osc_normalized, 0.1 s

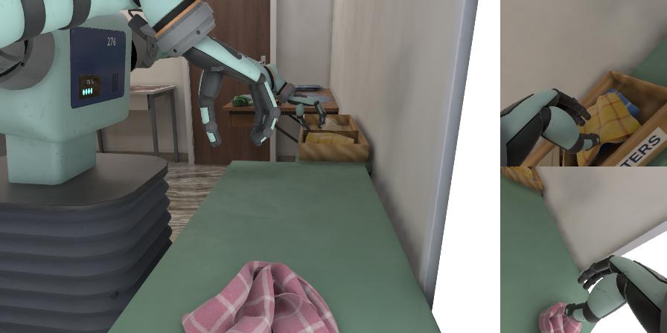R 404 -236 202, 0 0 -100, 91 42 0, 36, tips 13 15 105, 18 64 106, 4 63 105. L 503 480 78, 29 -1 -96, -96 1 -29, 24, tips 12 -21 105, 18 -57 105, 3 -58 105. Base. Camera 489 -668 297, -15 95 -29, 99 15 -1

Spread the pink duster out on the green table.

[0.000, 0.000, 0.000, 0.000, 0.000, 0.000, 0.11, 0.000, 0.000, 0.000, 0.000, 0.000, 0.000, 0.000, 0.000, 0.000, -0.016, -0.001, 0.036, -0.004, 0.024, 0.000, 0.41, 0.000, 0.000, 0.000, 0.000, 0.000, 0.000, 0.000, 0.000, 0.000, 0.000, 0.000, 0.000]
